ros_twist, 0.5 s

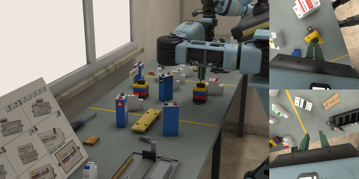R 387 -410 1063, 0 1 -100, -8 -100 -1, 33. L 338 -51 976, 1 0 -100, -70 72 0, 8. Base. Camera 23 1484 1470, 36 -87 -34, -93 -38 -2

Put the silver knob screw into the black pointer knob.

right_twist: {linear: {x: 0.000, y: 0.000, z: 0.000}, angular: {x: 0.00, y: 0.00, z: 0.00}}
right_gripper: {position: 0.033}
left_twist: {linear: {x: -0.001, y: -0.001, z: -0.021}, angular: {x: 0.00, y: 0.00, z: -0.01}}
left_gripper: {position: 0.000}
cmd_vel: {linear: {x: 0.000, y: 0.000}, angular: {z: 0.000}}
